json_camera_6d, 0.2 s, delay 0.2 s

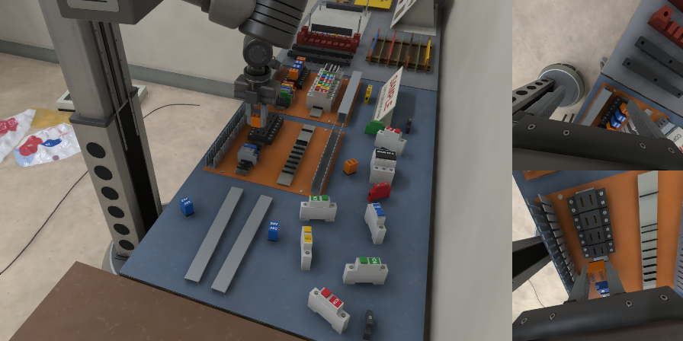R 2 -136 1107, -1 76 65, 94 23 -25, 27. L 50 -531 1424, -1 75 66, 100 6 -5, 110. Base. Camera 712, 1 -75 -66
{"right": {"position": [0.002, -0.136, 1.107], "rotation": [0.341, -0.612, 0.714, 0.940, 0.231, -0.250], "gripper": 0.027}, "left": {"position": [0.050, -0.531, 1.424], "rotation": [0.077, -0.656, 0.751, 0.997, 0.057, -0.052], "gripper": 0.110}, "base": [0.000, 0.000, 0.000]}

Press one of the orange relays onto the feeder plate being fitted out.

{"right": {"position": [0.013, -0.134, 1.129], "rotation": [0.340, -0.617, 0.710, 0.940, 0.229, -0.252], "gripper": 0.015}, "left": {"position": [0.050, -0.531, 1.424], "rotation": [0.077, -0.657, 0.750, 0.997, 0.057, -0.052], "gripper": 0.110}, "base": [0.000, 0.000, 0.000]}
